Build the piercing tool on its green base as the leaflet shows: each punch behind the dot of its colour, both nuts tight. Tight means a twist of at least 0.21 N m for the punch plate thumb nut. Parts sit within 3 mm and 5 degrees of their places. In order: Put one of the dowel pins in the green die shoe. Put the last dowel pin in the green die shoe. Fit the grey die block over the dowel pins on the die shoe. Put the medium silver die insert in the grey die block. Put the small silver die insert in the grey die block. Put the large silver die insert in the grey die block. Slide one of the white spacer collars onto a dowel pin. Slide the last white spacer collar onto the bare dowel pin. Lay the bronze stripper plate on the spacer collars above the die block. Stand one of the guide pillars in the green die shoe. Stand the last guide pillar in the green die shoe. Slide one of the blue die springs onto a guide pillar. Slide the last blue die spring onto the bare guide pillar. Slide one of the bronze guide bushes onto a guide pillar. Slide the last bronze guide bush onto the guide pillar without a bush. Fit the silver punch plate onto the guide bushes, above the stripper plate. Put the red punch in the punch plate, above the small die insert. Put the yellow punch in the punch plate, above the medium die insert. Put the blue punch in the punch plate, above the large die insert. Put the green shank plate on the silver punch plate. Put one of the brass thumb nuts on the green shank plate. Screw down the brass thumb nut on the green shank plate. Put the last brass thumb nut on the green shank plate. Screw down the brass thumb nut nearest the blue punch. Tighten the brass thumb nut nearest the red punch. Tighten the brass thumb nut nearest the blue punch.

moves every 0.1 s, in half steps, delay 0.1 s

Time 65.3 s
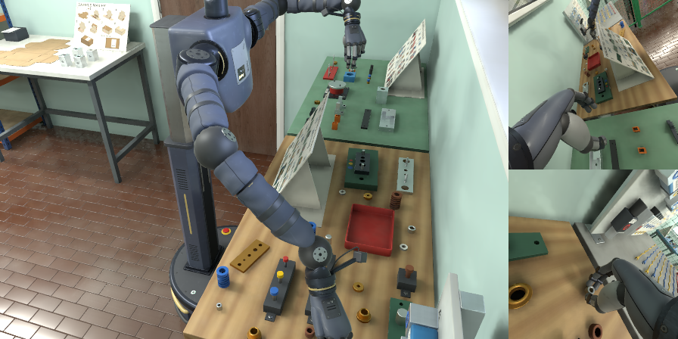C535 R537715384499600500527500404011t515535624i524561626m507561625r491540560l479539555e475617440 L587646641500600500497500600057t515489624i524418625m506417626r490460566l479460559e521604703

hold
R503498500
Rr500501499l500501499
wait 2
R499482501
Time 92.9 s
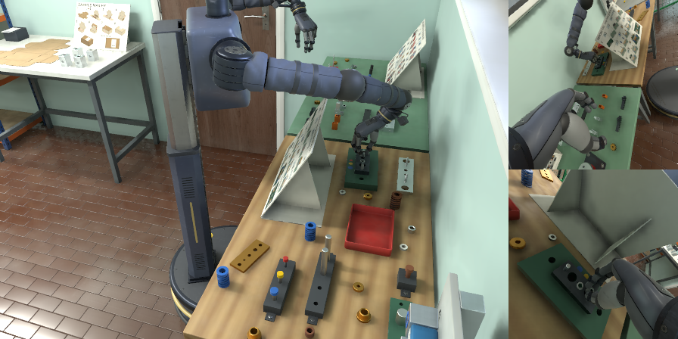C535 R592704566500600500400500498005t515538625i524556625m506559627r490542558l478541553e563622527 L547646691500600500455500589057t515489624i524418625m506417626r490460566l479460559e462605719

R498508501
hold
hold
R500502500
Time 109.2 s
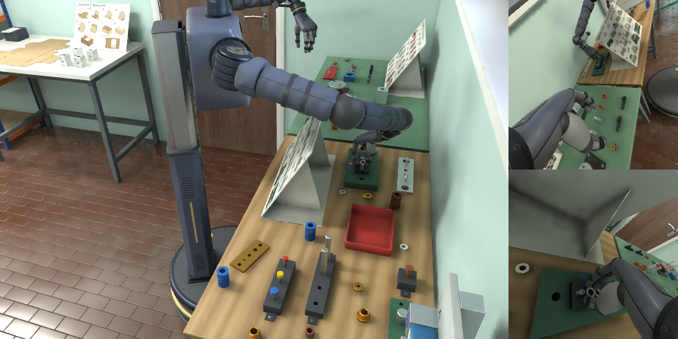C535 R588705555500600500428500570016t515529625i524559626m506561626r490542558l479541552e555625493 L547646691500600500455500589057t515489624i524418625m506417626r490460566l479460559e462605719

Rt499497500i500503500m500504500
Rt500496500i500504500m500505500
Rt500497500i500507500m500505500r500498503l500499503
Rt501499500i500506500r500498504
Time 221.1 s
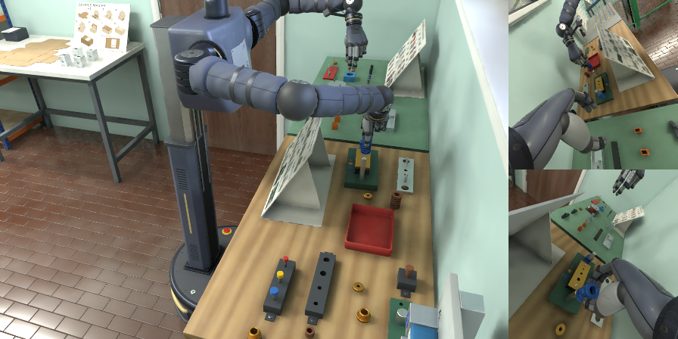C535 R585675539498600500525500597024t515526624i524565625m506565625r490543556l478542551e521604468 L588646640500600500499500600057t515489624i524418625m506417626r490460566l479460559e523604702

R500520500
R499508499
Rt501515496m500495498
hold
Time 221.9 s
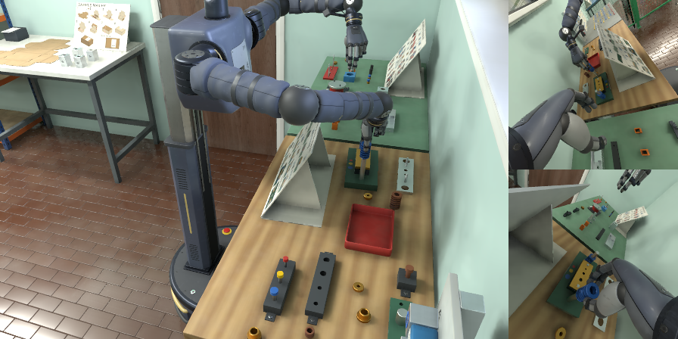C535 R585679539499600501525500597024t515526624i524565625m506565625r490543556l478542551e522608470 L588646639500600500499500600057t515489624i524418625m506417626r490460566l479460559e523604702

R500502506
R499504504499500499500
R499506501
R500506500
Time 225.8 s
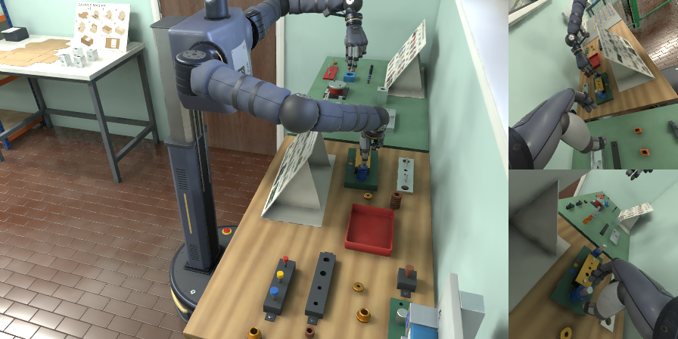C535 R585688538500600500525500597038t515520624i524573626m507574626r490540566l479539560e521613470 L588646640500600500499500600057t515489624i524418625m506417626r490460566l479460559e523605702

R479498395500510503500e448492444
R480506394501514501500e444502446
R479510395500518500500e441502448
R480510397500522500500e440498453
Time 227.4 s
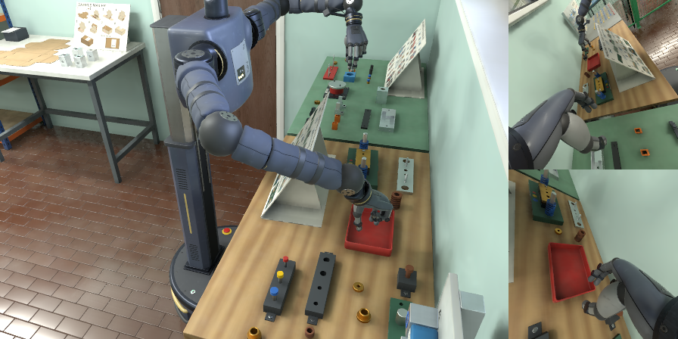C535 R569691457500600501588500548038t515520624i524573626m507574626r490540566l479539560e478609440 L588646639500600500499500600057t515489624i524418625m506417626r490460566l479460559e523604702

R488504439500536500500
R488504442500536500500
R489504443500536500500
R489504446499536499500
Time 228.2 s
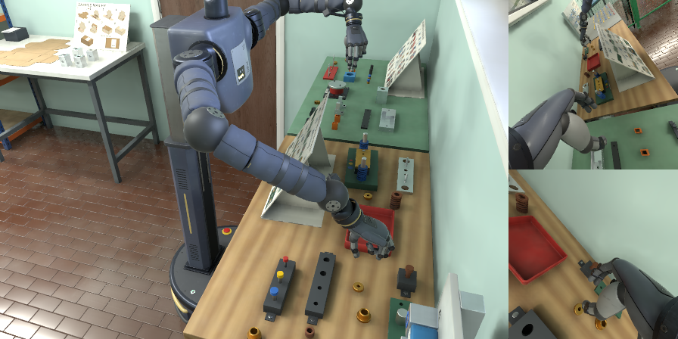C535 R564693432500600500600500494038t515520624i524573626m507574626r490540566l479539560e471605438 L588646640500600500499500600057t515489624i524418625m506417626r490460566l479460559e523605702

R491504453500536500500e492510500
R491504453500536500500
R491504453500538500500
R491506456499538501500
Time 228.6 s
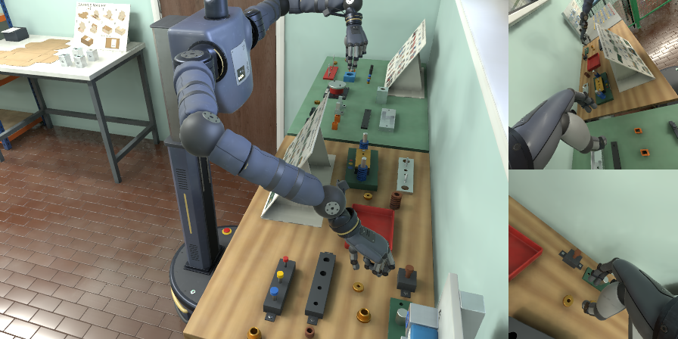C535 R561694421500600500595500467038t515520624i524573626m507574626r490540566l479539560e469607438 L588646639500600500499500600057t515489624i524418625m506417626r490460566l479460559e523604702

R492508457499536501500
R493512456500536500500
R492526457500534500500
R492542463500530500500
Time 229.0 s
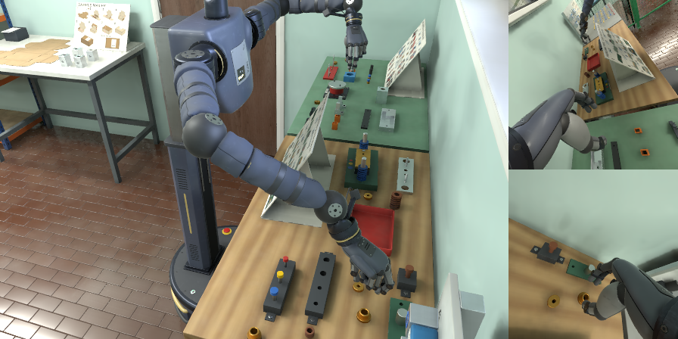C535 R560696411500600500582500442038t515520624i524573626m507574626r490540566l479539560e470609438 L588646639500600500499500600057t515489624i524418625m506417626r490460566l479460559e523604702

R495544477499518499500
R499538493499508499500
R500522500
R500506500
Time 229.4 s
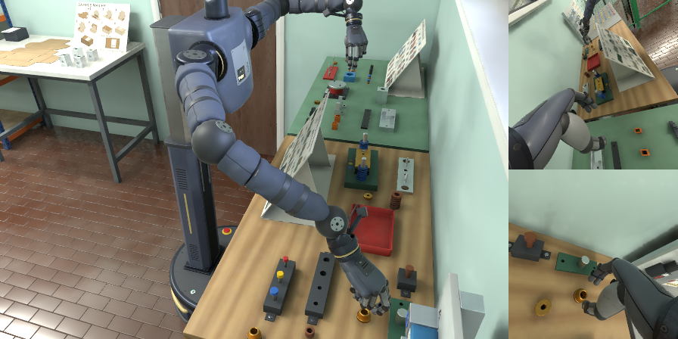C535 R558705406500600500572500431038t515520624i524573626m507574626r490540566l479539560e474614439 L588646639500600500499500600057t515489624i524418625m506417626r490460566l479460559e523604702

hold
hold
hold
R499518499e514502503
R497534497499500501500e520512506
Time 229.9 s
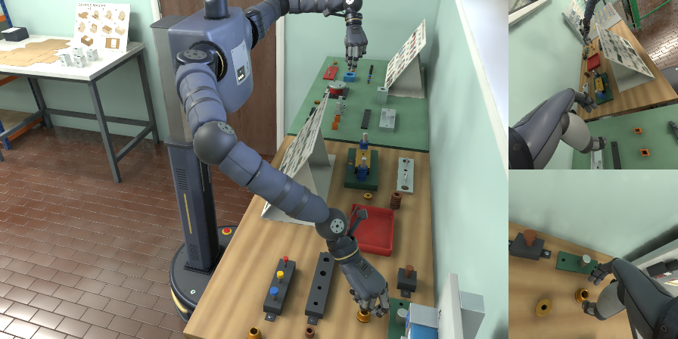C535 R558706406500600500572500431038t515520624i524573626m507574626r490540566l479539560e475614439 L588646639500600500499500600057t515489624i524418625m506417626r490460566l479460559e523604702

R499536499
R499530499
R499516499
hold
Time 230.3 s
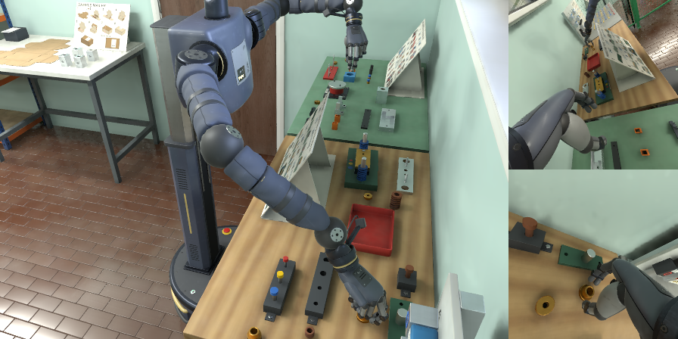C535 R558713405499600500572500430038t515520624i524573626m507574626r490540566l479539560e478617441 L588646639500600500499500600057t515489624i524418625m506417626r490460566l479460559e523604702

R500500500
Rt500504500i500494500m500495500
Rt500505500i500493500m500494500
Rt500505500i500493500m500494500
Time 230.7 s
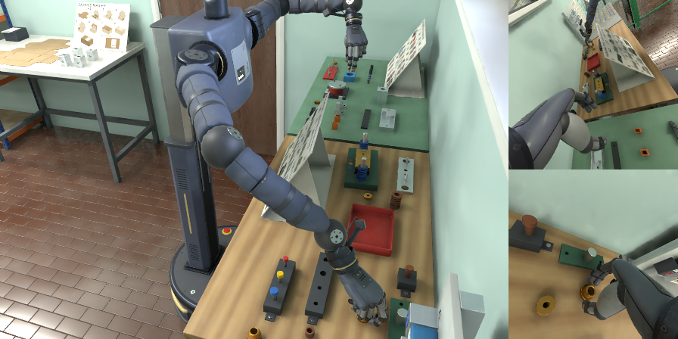C535 R558714405500600499572500431034t515522624i524570626m507571626r490540566l479539560e479618441 L588646640500600500499500600057t515489624i524418625m506417626r490460566l479460559e523604702

Rt500505500i500493499m500494499
Rt500504500i500493500m500494500
Rt500504500i500494500m500494500
Rt500505500i500499500m500495500
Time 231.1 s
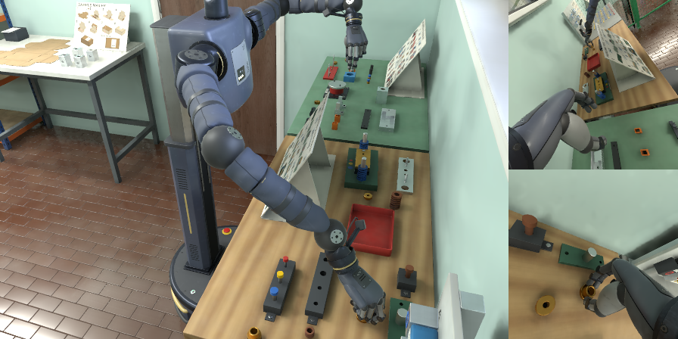C535 R558714405500600499572500431021t515527625i524562626m507563626r490540566l479539560e479618441 L588646639500600500499500600057t515489624i524418625m506417626r490460566l479460559e523604702

Rt500500499m500494500
Rt500504499i499496499m500498499
Rt501508498i499493498m499497498r500500499l500500499
Rt501511498r500500497l500500497
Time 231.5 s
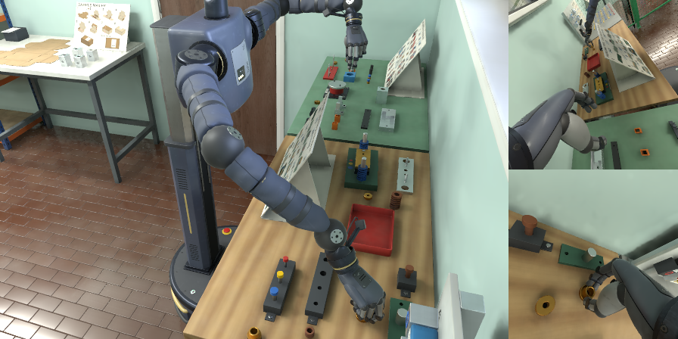C535 R558714405500600499572500430019t515527624i524561626m507560626r490540566l479539560e479618441 L588646639500600500499500600057t515489624i524418625m506417626r490460566l479460559e523604702

Rm500497499
Rr500500497l501500497
Rr500500497l501501498
Rt501509498l501501498
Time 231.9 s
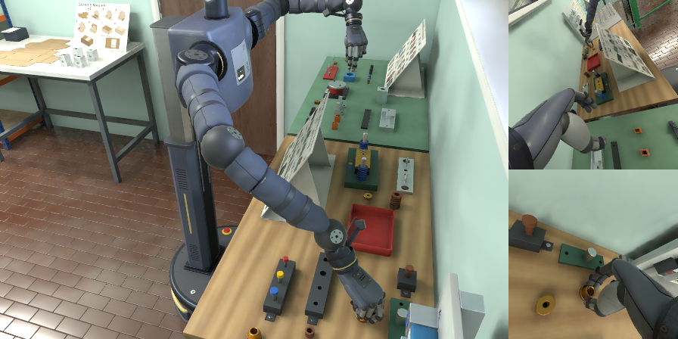C535 R558714405500600499572500430017t515528624i524561626m507560625r490540562l479540556e478618441 L588646639500600500499500600057t515489624i524418625m506417626r490460566l479460559e523604702

R500498500r500500497l500500498
R500482500
R500466500r500501497l500500498
R501462501
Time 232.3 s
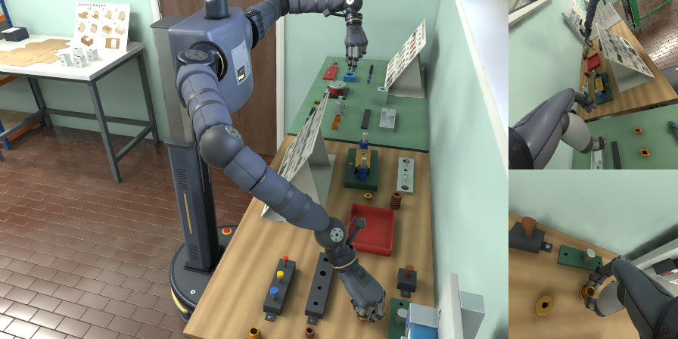C535 R558711405500600499572500431017t514528624i524561626m507560626r490540559l479540554e478617441 L588646639500600500499500600057t515489624i524418625m506417626r490460566l479460559e523604702

R500468500
R500480500t502511497i499493498m499496498r499501499l500501498
Rt502512497r499501499
Ri498492498
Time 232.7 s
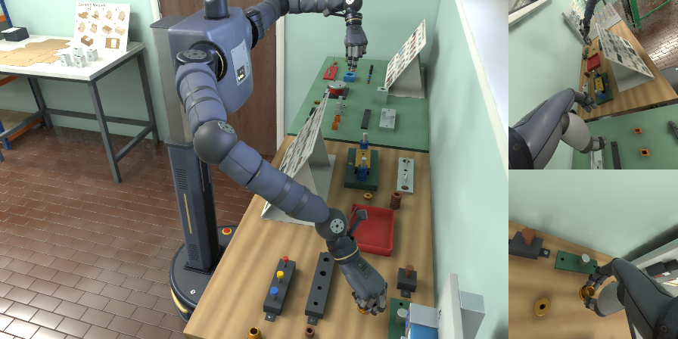C535 R558706405500600499572500430017t514529624i525561626m506560625r490541557l479541552e475614439 L588646640500600500499500600057t515489624i524418625m506417626r490460566l479460559e523604702

Rr500501499l500501499
R501496501
R501478507500498500500r500501499
R503460517500494500500
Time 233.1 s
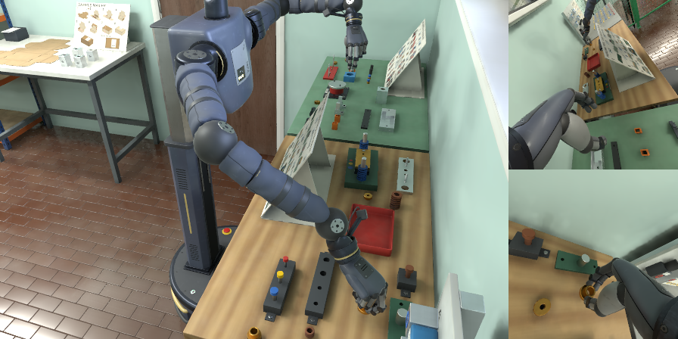C535 R558705406500600499572500431016t514529624i524561626m506560625r490542556l478542551e475614439 L588646639500600500499500600057t515489624i524418625m506417626r490460566l479460559e523604702

R509458544500486500500e486474494
R516466574500478500500
R519476594501472501500
R520484601501470501500
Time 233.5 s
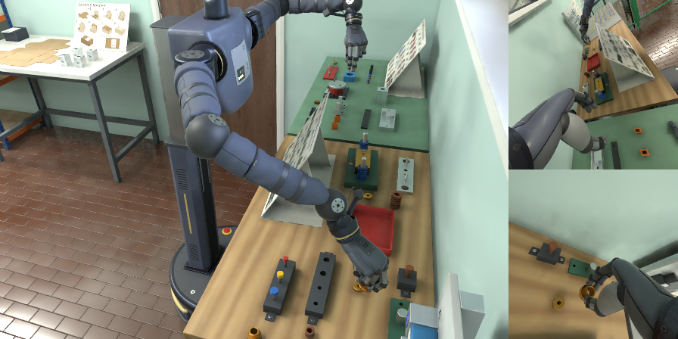C535 R560698415500600499579500438016t514529624i524561626m506560625r490542556l478542551e472609438 L588646639500600500499500600057t515489624i524418625m506417626r490460566l479460559e523604702

R522486602500470500500
R522486602501470499500e510492502
R522486602503470500500e517490503
R522486602501470501500e521492504
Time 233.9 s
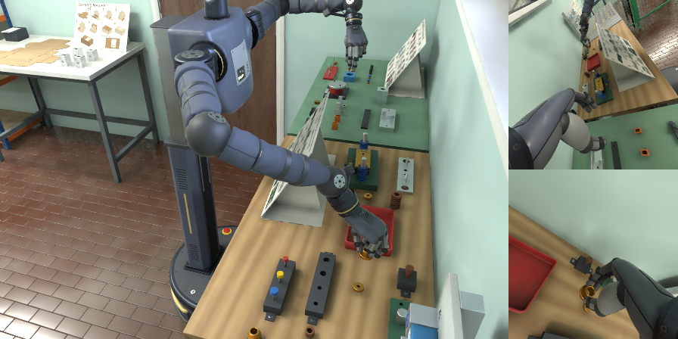C535 R565694440500600500592500460016t514529624i524561626m506560625r490542556l478542551e472608438 L588646639500600500499500600057t515489624i524418625m506417626r490460566l479460559e523604702

R522486602500470500500e528490506
R522486602500468500500
R520486601501468501500
R520486601503470500500
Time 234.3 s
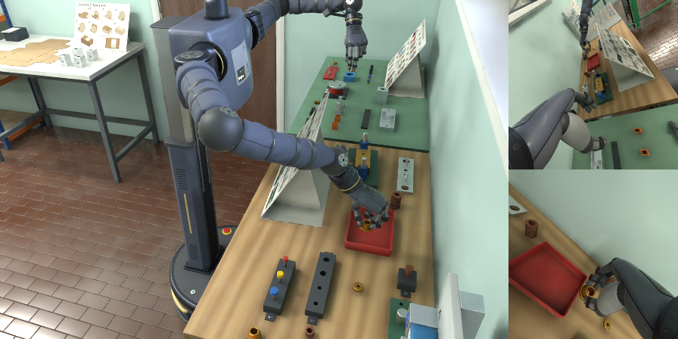C535 R570691462500600499599500483016t514529624i524561626m506560625r490542556l478542551e478606440 L588646639500600500499500600057t515489624i524418625m506417626r490460566l479460559e523605702

R523486601501470499500
R522486602500470500500e552492519
R522484602500470500500i498491497m500497499r500501500e555486525
R522486602500470500500e558488527
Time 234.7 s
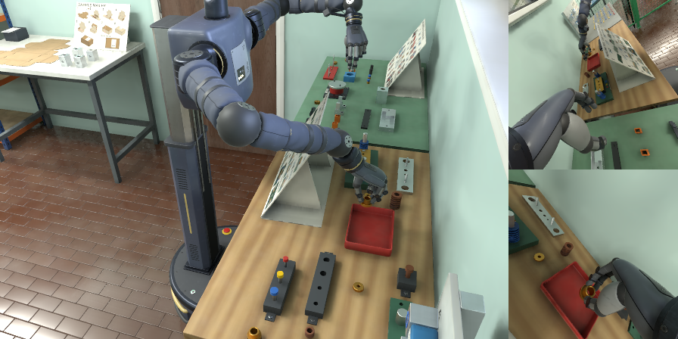C535 R575688485500600499600500506016t514529624i524561626m506560625r490542556l478542551e488605443 L588646639500600500499500600057t515489624i524418625m506417626r490460566l479460559e523604702

R520486601500470500500e556490529 Le500498500
R520484601501470499500e555492533
R520484601501470499500e556490537
R523484601501470501500e560486544
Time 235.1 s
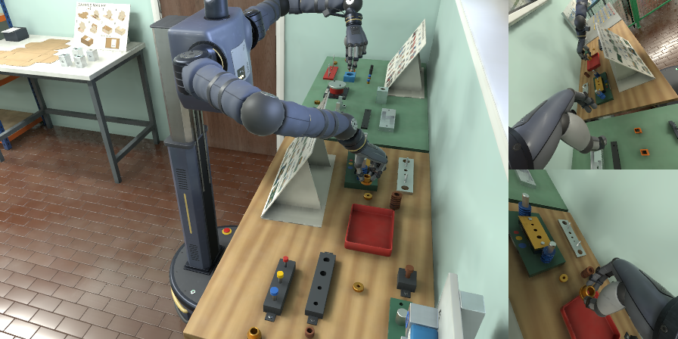C535 R579685507500600499596500529016t514529624i524561626m506560625r490543556l478542551e501603450 L588646639500600500499500600057t515489624i524418625m506417626r490460566l479460559e523605702

R523484601500470500500e560484550
R520486601500470500500 Le500500500
R520486601500468500500
R523484601501468499500
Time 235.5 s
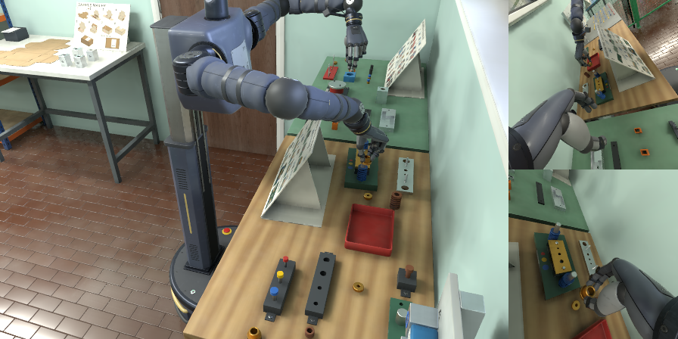C535 R584682530500600499586501550016t514529624i524561626m506560625r490543556l478542551e514600461 L588646639500600500499500600057t515489624i524418625m506417626r490460566l479460559e523605702

R520488601503470500500
R520484601501470499500
R520484601500470500500
R520486601500470500500
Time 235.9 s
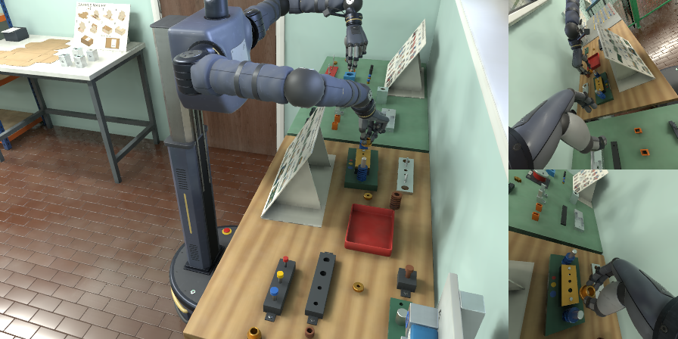C535 R588679549500600500574500567016t514529624i524561626m506560625r490543556l478542551e525600475 L588646639500600500499500600057t515489624i524418625m506417626r490460566l479460559e523604702

R522486602501470499500e537522575
R520490598501472499500e533524577
R517508586500474500500
R513530568500478500500
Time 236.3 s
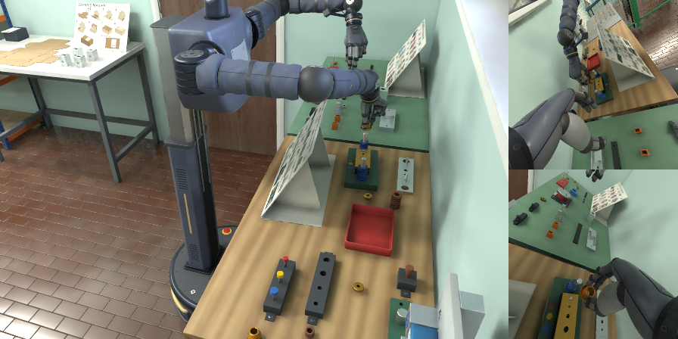C535 R594677574499600500555500584016t514529624i524561626m506560625r490543556l478542551e533605491 L588646640500600500499500600057t515489624i524418625m506417626r490460566l479460559e523604702

R508538540501488499500i499490497m501498500e504560535
R503534514e496552510
R500522500e496534501
Re497520500
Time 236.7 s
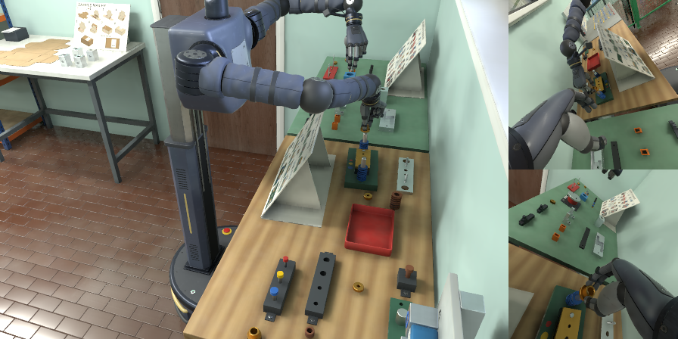C535 R595684582499600500548500588017t514529624i525560626m507560626r490543556l478542551e535617501 L588646640500600500499500600057t515489624i524418625m506417626r490460566l479460559e523604702

hold
hold
hold
hold
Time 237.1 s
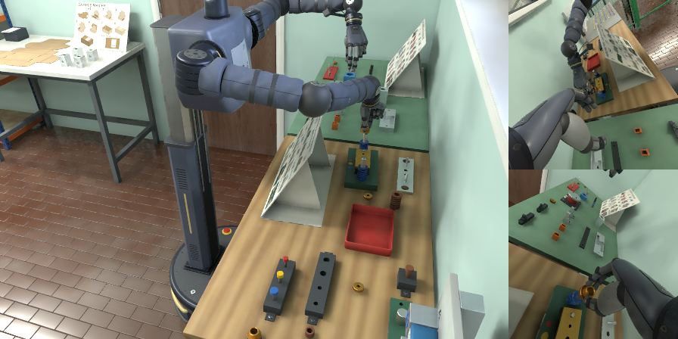C535 R595685582500600500548500588017t514529624i525560626m507560626r490543556l478542551e535619501 L588646640500600500499500600057t515489624i524418625m506417626r490460566l479460559e523604702

hold
R500500497
R501502496499500499500e499510499
R503506497e496518499
R501508499e497522503
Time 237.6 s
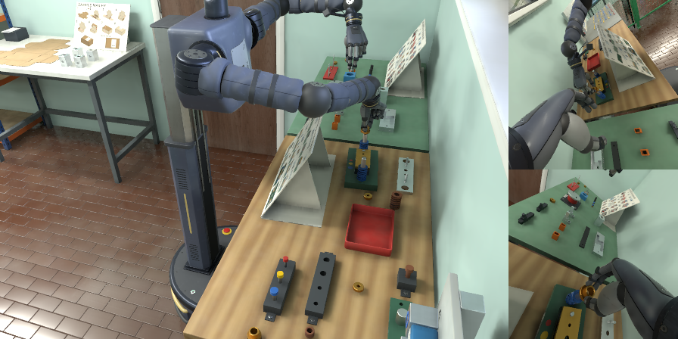C535 R595685581500600500548500588017t514529624i525560626m507560626r490543556l478542551e535620500 L588646640500600500499500600057t515489624i524418625m506417626r490460566l479460559e523604702

R500508500e499514504
R500506500
R499506501
R497506500e497514500
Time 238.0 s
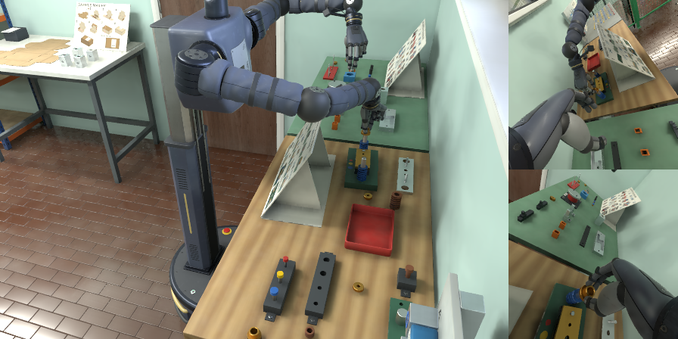C535 R596687581500600500548500588017t514529624i525560626m507560626r490543556l478542551e534623501 L588646639500600500499500600057t515489624i524418625m506417626r490460566l479460559e523604702

R499504499t504512497m499497498
hold
hold
hold
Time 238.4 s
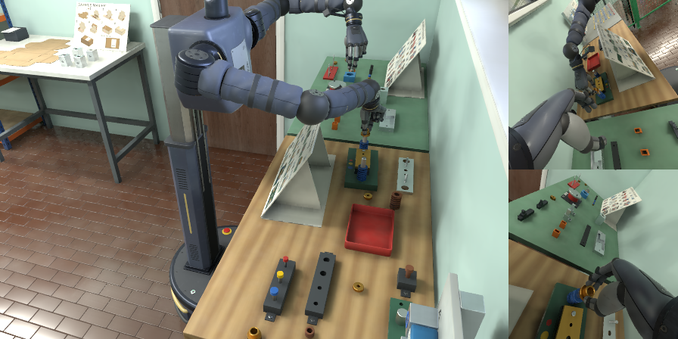C535 R596688581500600500548500588016t515529624i525560626m506560625r490543556l478542551e534625501 L588646640500600500499500600057t515489624i524418625m506417626r490460566l479460559e523604702

R500514500e497520506
R499530499e491536506
R499534499
R501526499t502509498i498493498m500499500
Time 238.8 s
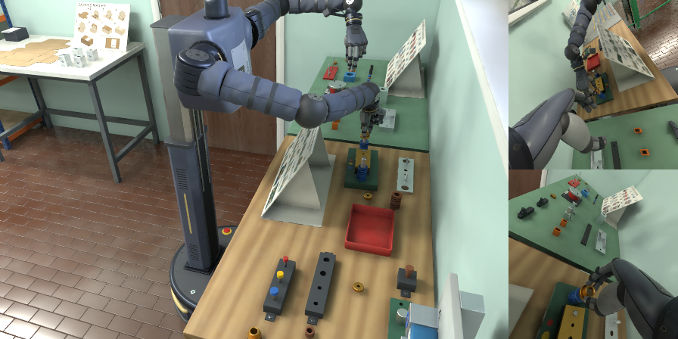C535 R595691581500600500548500588016t515529624i525560626m506560625r490543556l478542551e533629501 L588646640500600500499500600057t515489624i524418625m506417626r490460566l479460559e523604702

R499514499t501503499i499497499
R497504500t500499500i500501500m500501500
Rt500498500i500502500m500502500
Rt500497500i500503500m500504500
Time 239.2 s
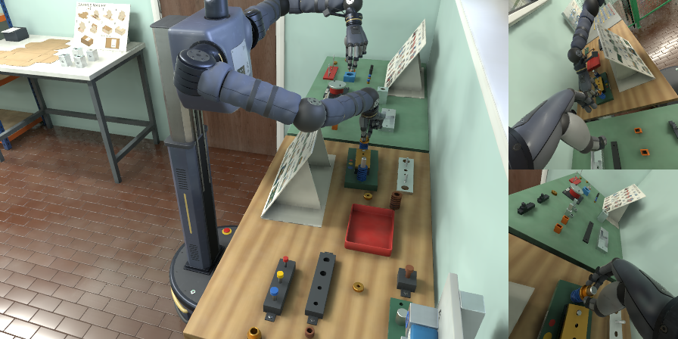C535 R595695581500600500548500588018t515528624i525561626m506560625r490543556l478542551e532631502 L588646640500600500499500600057t515489624i524418625m506417626r490460566l479460559e523604702

Rt500496500i500504500m500505500
Rt500495500i500508499m500507500r500498503l500498504
Rt500499500m500506500r500499503l500499503
Ri499504499r500498506l501498506
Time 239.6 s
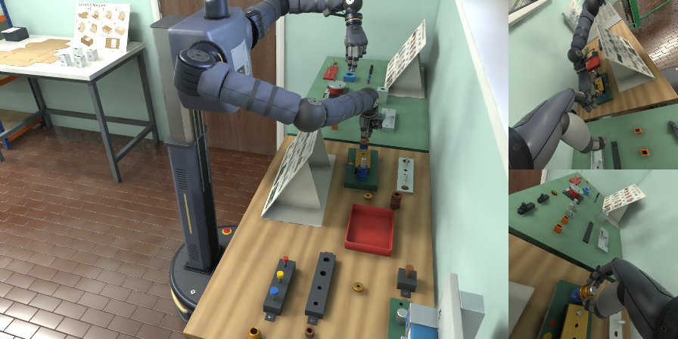C535 R595695581500600500548500588028t515524624i525566626m506566625r490543557l478542551e532631502 L588646640500600500499500600057t515489624i524418625m506417626r490460566l479460559e523604702

Rr500499504l500500503
Rl500500503
Rr500500502l500500502
Rr500500502
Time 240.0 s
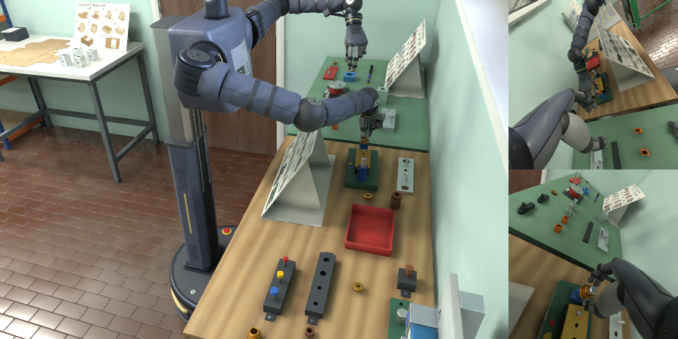C535 R595695581500600500548500588031t515524624i524570625m506570625r490541563l478540558e532631502 L588646640500600500499500600057t515489624i524418625m506417626r490460566l479460559e523604702

Rr500500502
Rr500500502l501500501
R500496500
R500478497r500500502
R497460489500502500500t500496500i500503500m500504500l500499501
R492454460500512500500
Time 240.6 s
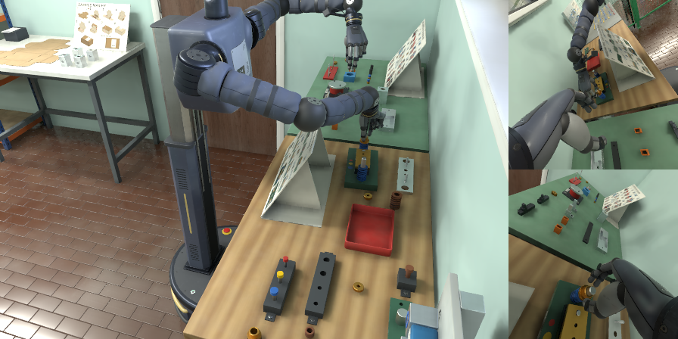C535 R595693581500600500548500588031t515524624i524570625m506570625r490541565l479540559e532630502 L588646640500600500499500600057t515489624i524418625m506417626r490460566l479460559e523604702

R485458431500522500500t500497500
R480470408501528501500
R477484397501532501500e463474405
R473492395500532500500e457480410
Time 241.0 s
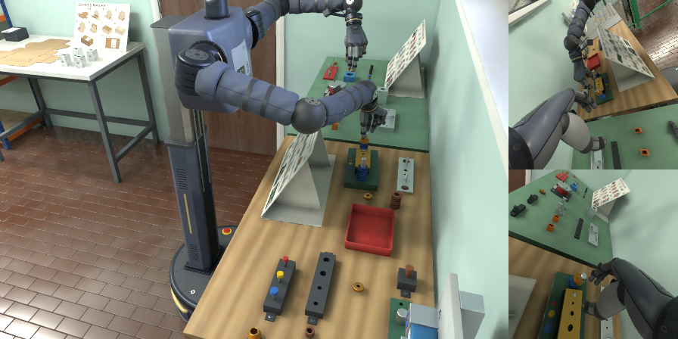C535 R593684567501600500560500580038t515521624i524573625m506574625r490541566l479539560e529625486 L588646640500600500499500600057t515489624i524418625m506417626r490460566l479460559e523604702

R473494398500532500500e450488417
R471496399500532503500
R470496398500534503500
R467498398499534501500
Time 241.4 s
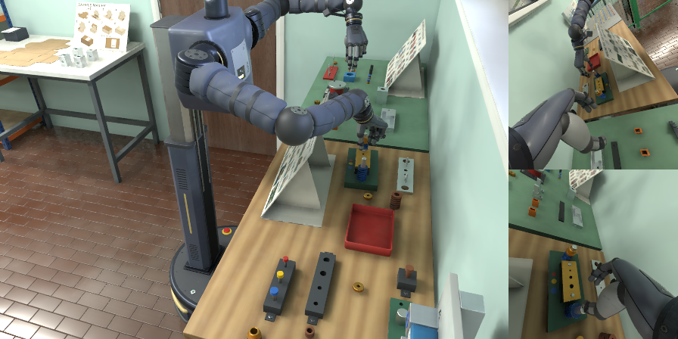C535 R587682544500600500578500562038t515520624i524573625m506574625r490541566l479539560e518622467 L588646640500600500499500600057t515489624i524418625m506417626r490460566l479460559e523604702

R466498399499532501500
R464496401500532500500e434490444
R461498401500534500500
R460498402499534501500
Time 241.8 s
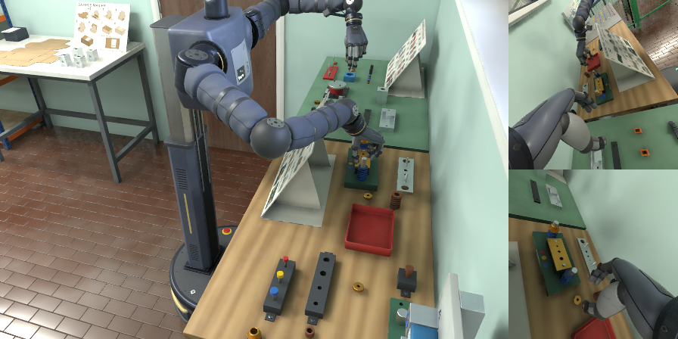C535 R579682522500600500592500540038t515520624i524573625m506574625r490541566l479539560e503621453 L588646639500600500499500600057t515489624i524418625m506417626r490460566l479460559e523604702

R460498402499534501500
R457500402500534500500
R454502402500534500500
R454500405500532500500e427482474
